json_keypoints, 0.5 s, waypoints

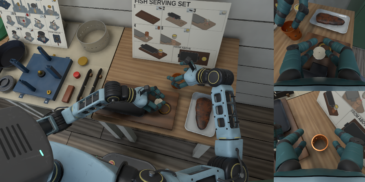R 557 -231 101, 34 69 -64, 90 -44 -1, 74, tips 19 -46 131, 19 45 131, -19 45 131, -19 -45 131. L 425 -180 74, 26 -76 -59, -95 -32 -1, 12, tips 19 16 129, 19 -12 128, -19 -24 131, -19 24 131. Base. Camera 102 -285 872, 39 24 -89, 27 -95 -14
{"right": {"points": [516.6, -314.2, 177.7, 514.6, -210.3, 101.4, 599.2, -252.2, 100.5], "thumb": [18.6, -45.6, 131.3], "index": [18.6, 45.1, 131.0], "middle": [-18.6, 45.0, 131.3], "ring": [-18.6, -45.1, 131.0]}, "left": {"points": [393.9, -88.5, 144.9, 410.1, -184.9, 73.6, 440.2, -174.8, 73.8], "thumb": [18.6, 16.1, 129.0], "index": [18.6, -11.9, 128.0], "middle": [-18.6, -23.7, 131.5], "ring": [-18.6, 23.7, 131.2]}, "base": [0.0, 0.0, 0.000]}

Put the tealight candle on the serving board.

{"right": {"points": [516.4, -314.8, 177.3, 514.1, -210.7, 100.9, 599.4, -253.0, 100.1], "thumb": [18.6, -46.1, 131.3], "index": [18.6, 45.5, 131.0], "middle": [-18.6, 45.4, 131.2], "ring": [-18.6, -45.1, 130.9]}, "left": {"points": [382.6, -103.3, 141.3, 396.8, -200.1, 70.0, 426.7, -190.7, 70.2], "thumb": [18.6, 15.9, 129.0], "index": [18.6, -11.4, 128.2], "middle": [-18.6, -11.2, 127.8], "ring": [-18.6, 11.2, 127.5]}, "base": [0.0, 0.1, 0.000]}
